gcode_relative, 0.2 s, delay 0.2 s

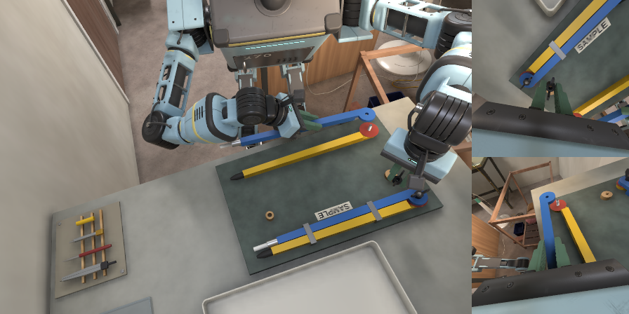R 438 80 62, -13 79 -60, 99 16 0, 18. L 641 221 104, 0 -2 -100, -68 -74 1, 17. Base. Camera 929 -73 727, -52 -8 -85, 4 99 -12

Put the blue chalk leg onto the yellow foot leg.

T1 G91 G1 X13.9 Y1.3 Z-0.3 A0.0 B0.0 C0.0 S0.0
T2 G91 G1 X0.0 Y0.0 Z0.0 A0.0 B0.0 C0.0 S0.0
